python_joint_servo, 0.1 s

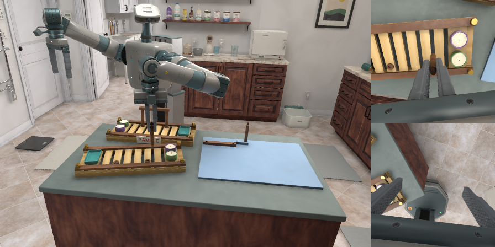R joints 119 12 -95 80 -63 96 -112, 603 1 318, 0 0 -100, 0 -100 0, 128. L joints 78 75 -60 100 90 -110 -103, 516 544 164, -1 0 -100, -79 61 1, 14. Torso joints 661. Base. Camera 1192 1304 636, -70 -59 -40, -66 75 2
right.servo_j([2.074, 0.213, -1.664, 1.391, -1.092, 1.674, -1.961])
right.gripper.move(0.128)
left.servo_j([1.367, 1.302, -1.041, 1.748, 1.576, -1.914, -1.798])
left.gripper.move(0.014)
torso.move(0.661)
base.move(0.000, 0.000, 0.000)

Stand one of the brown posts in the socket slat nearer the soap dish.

right.servo_j([2.078, 0.211, -1.662, 1.385, -1.088, 1.679, -1.964])
left.servo_j([1.432, 1.143, -1.110, 1.610, 1.517, -1.903, -1.823])
left.gripper.move(0.000)
torso.move(0.657)
